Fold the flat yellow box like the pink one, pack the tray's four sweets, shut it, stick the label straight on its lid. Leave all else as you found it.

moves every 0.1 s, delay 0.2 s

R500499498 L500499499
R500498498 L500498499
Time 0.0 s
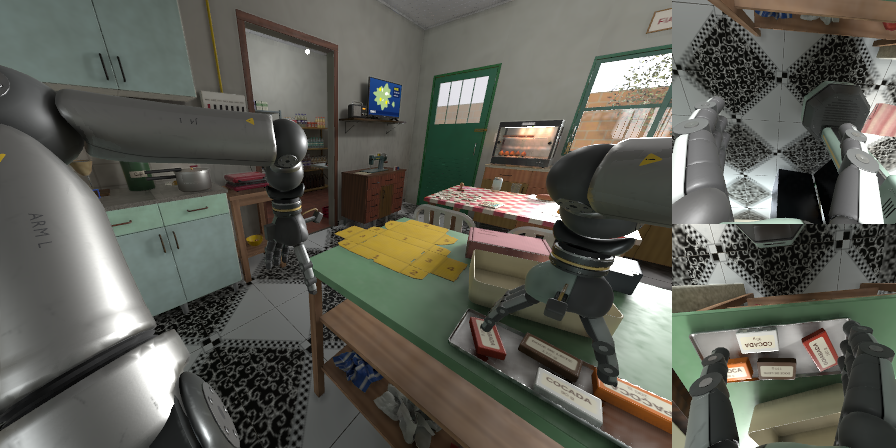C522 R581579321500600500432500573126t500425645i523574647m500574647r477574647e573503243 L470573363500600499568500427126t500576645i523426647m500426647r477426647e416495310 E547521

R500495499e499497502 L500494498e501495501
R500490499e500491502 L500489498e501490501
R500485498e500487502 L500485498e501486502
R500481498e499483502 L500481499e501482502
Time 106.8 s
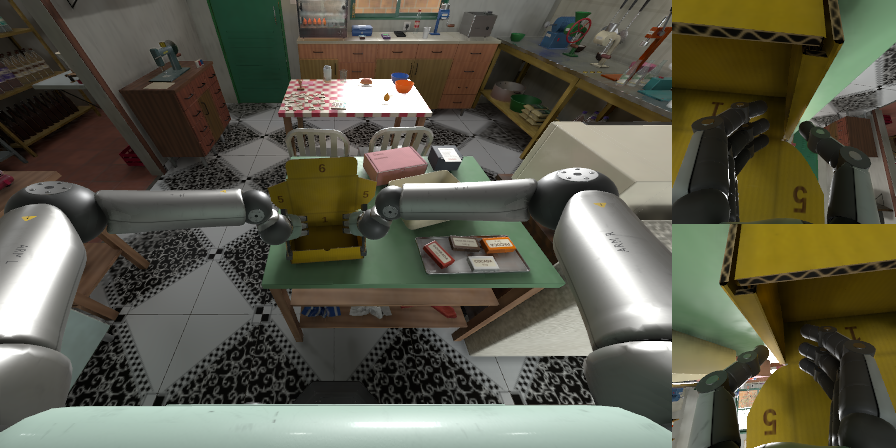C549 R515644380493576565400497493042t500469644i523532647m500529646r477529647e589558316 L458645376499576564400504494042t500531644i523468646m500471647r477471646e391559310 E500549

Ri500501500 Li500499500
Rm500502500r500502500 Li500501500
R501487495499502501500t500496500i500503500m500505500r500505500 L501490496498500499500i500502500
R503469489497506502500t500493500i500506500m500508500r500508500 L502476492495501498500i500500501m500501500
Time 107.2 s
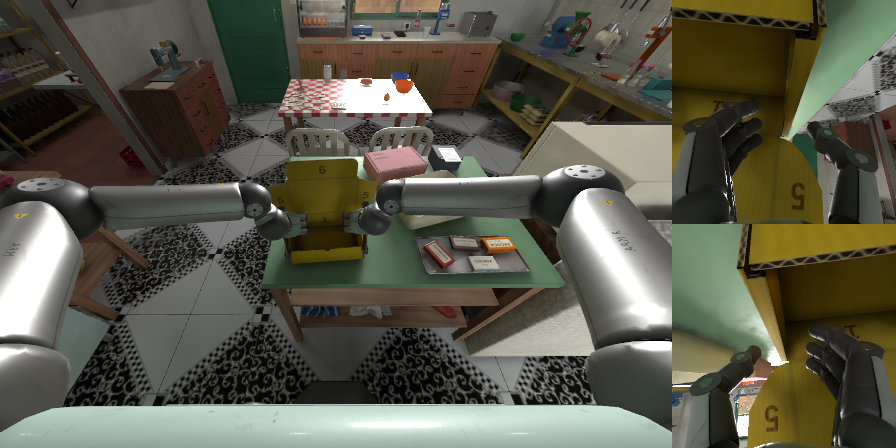C549 R515643380493576564400497493052t500464645i523536647m500534646r477534647e589558316 L457645376498577563400503493053t500537645i523464646m500466647r477466647e391559309 E500549

R515467486495510502500t500490500i500510500m500510500r500510500e505482499 L498468489492501496500t500496500i500503500m500504500r500504500
R533482485494513503500t500488500i500511500m500511500r500511500e516488493 L491471487488501495500t500495500i500505500m500505500r500505500
R546496486493515503500t500487500i500512500m500512500r500512500e524494489 L484476487486502494500t500495500m500505500r500505500
R551501486492515503500t500487500i500512500m500512500r500512500 L478482485485502494500t500495500i500505500m500504500
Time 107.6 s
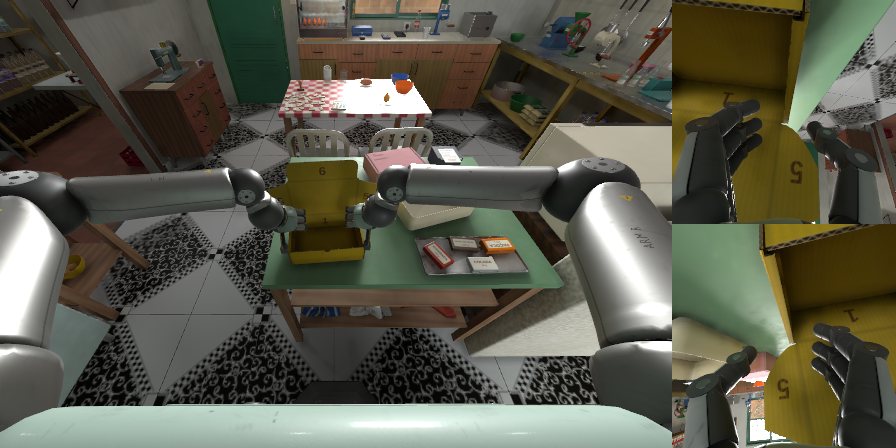C549 R520635376497579561400494504067t500457645i523543647m500542646r477542647e590555315 L457637372503583556400507494050t500535645i523465647m500468647r477468647e389556308 E500549

R551498487492515504500t500487500i500512500m500512500r500512500 L475480486485501494500t500498500i500501500m500501500r500501500
R551501486492516504500t500491500i500507500 L473483483485501494500t500494499i500503500m500503500r500503500
R547502487492516503500e522498485 L473482483485502494500t500498500i500502500m500501500r500501500
R542503488492516503500e516490488 L474482484485502494500t500497500m500502500r500501500e487489486
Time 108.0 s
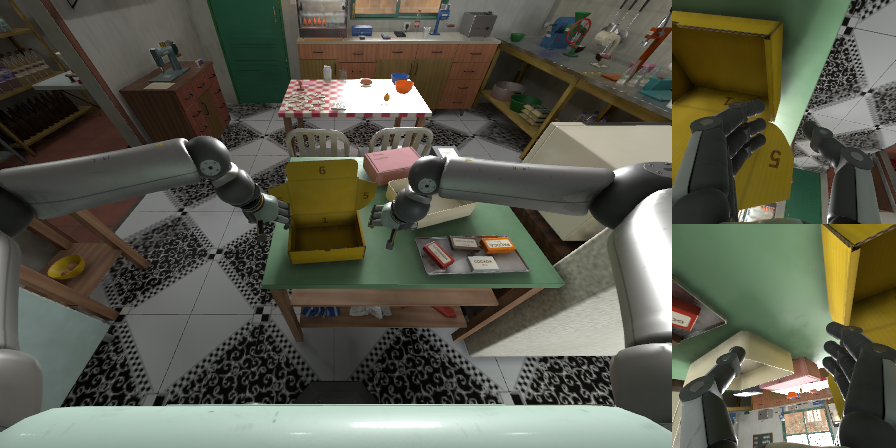C549 R545634369506587549405489530098t500442645i523558647m500557647r477557647e606552306 L446627365513593534401516493041t500531645i523470647m500472647r477472647e377548299 E500549

R534505490492515503500e510489492 L481487489489501496500t500501500m500499500e495489493
R528507491492515503500e505492495 L492493495495500498500t500501500i500501500e500494499
R524509492492516504500e501493499 L499499498m500499500
R523508493493516504500e501495499
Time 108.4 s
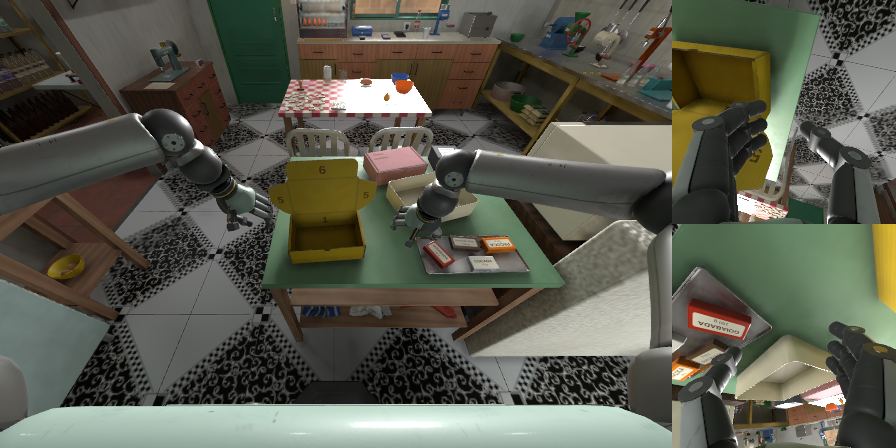C549 R559636365511592538414490549101t500440645i523558647m500559647r477559647e611548303 L438621360519596519403521492039t500529645i523472647m500473647r477473647e373544295 E500549

R523508492493515503500e502497498
R523508492492515503500e501497499
R522508493492515504500e501497499
R522509492492515504500e501501499
